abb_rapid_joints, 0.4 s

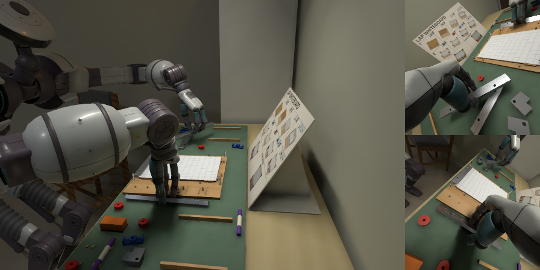R joints 118 56 -82 102 104 -74 -46, 705 -229 821, 0 -20 -98, 1 98 -20, 31, tips 21 33 153, 30 84 155, 5 84 154. L joints 114 68 -76 120 74 -60 21, 699 244 859, 1 1 -100, -84 55 0, 20, tips 21 -36 154, 30 -76 155, 6 -77 154. Torso joints 278. Base. Camera 932 -871 1242, -16 93 -34, 99 16 -4
T_ROB_R: MoveAbsJ [118.1,56.2,-82.0,102.3,103.9,-74.1,-46.1], vmax, fine, tool0;
T_ROB_R: g_MoveTo 30.9;
T_ROB_R: Set_thumb [20.9,32.7,153.3];
T_ROB_R: Set_index [30.2,84.2,154.9];
T_ROB_R: Set_middle [5.3,83.8,153.8];
T_ROB_L: MoveAbsJ [114.3,67.9,-76.4,119.7,74.3,-59.7,20.6], vmax, fine, tool0;
T_ROB_L: g_MoveTo 20.4;
T_ROB_L: Set_thumb [21.2,-36.1,153.5];
T_ROB_L: Set_index [30.3,-76.3,155.0];
T_ROB_L: Set_middle [6.0,-77.4,154.1];
Set_torso [278.1];
Set_base [0.0,0.0,0.0];

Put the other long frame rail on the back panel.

T_ROB_R: MoveAbsJ [117.7,56.6,-82.0,101.9,103.9,-74.2,-46.9], vmax, fine, tool0;
T_ROB_R: g_MoveTo 30.6;
T_ROB_R: Set_index [30.2,84.0,154.9];
T_ROB_R: Set_middle [6.3,83.7,154.7];
T_ROB_L: MoveAbsJ [114.1,55.0,-75.4,110.9,96.0,-61.1,-18.8], vmax, fine, tool0;
T_ROB_L: g_MoveTo 5.9;
T_ROB_L: Set_thumb [22.2,-47.9,150.6];
T_ROB_L: Set_index [29.6,-68.0,152.1];
T_ROB_L: Set_middle [6.4,-74.7,153.2];
Set_torso [279.0];
